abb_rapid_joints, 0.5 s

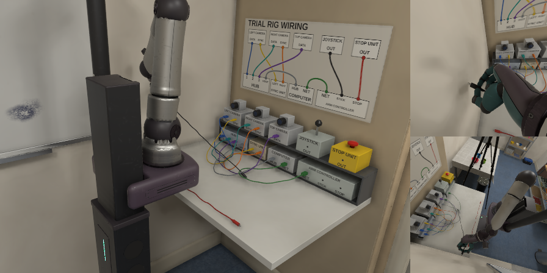R joints -15 7 55 123 83 -28 -9, 310 434 347, 7 74 -67, 100 -9 -1, 0, tips 19 35 106, 19 56 108, 7 45 63, -10 43 56, -22 42 51. Torso joints 723. Base. Camera -447 -806 683, 60 71 -36, 77 -64 4
MoveAbsJ [-15.0,7.4,54.5,122.9,83.5,-28.5,-9.0], vmax, fine, tool0;
g_MoveTo 0.3;
Set_thumb [19.3,35.2,106.2];
Set_index [18.6,55.6,108.4];
Set_middle [6.5,45.4,62.6];
Set_ring [-10.1,42.8,55.8];
Set_little [-22.0,42.2,50.7];
Set_torso [723.0];
Set_base [0.0,0.0,0.0];

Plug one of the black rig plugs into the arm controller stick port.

MoveAbsJ [-12.4,-4.3,52.9,119.7,106.1,-19.9,-26.7], vmax, fine, tool0;
g_MoveTo 0.0;
Set_thumb [20.9,47.5,99.3];
Set_index [20.6,45.4,102.9];
Set_middle [6.5,45.5,62.6];
Set_ring [-10.2,43.0,55.7];
Set_little [-21.5,41.8,51.2];
Set_base [-0.1,0.0,0.0];
